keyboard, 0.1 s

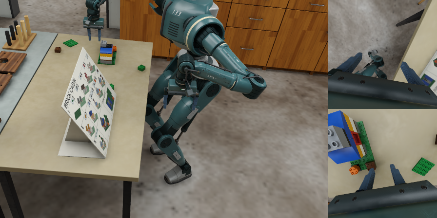R -311 958 1723, 1 100 -1, -100 1 -3, 44. L 150 878 1066, 1 100 0, -100 1 -1, 110. Base. Camera 1802, 6 64 76, 100 -10 0

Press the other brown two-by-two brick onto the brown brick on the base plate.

R> a26 r1 s5
